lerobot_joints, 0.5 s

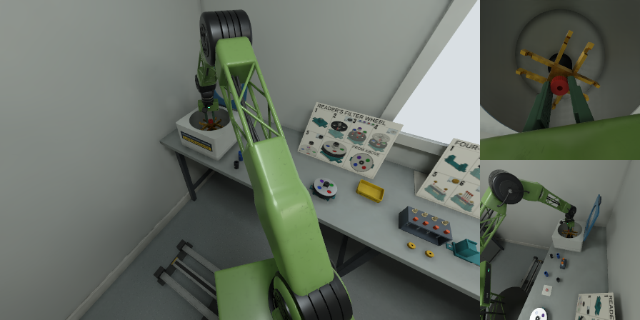R joints -10 51 81 0 48 -167, 983 155 141, 0 0 -100, 7 100 0, 28. Torso joints 672. Base. Head -12 46. Camera 19 178 794, 68 -14 -72, -21 -98 0
{"j1.pos": -9.6, "j2.pos": 50.5, "j3.pos": 81.3, "j4.pos": -0.2, "j5.pos": 48.2, "j6.pos": -166.5, "grip.pos": 27, "t1.pos": 671.6, "forward.pos": 0.0, "left.pos": 0.0, "turn_left.pos": 0.0, "pan.pos": -12.0, "tilt.pos": 46.0}

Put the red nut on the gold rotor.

{"j1.pos": -9.6, "j2.pos": 50.8, "j3.pos": 81.5, "j4.pos": -0.2, "j5.pos": 47.7, "j6.pos": -153.7, "grip.pos": 18, "t1.pos": 671.5, "forward.pos": 0.0, "left.pos": 0.2, "turn_left.pos": 0.0, "pan.pos": -11.8, "tilt.pos": 45.9}
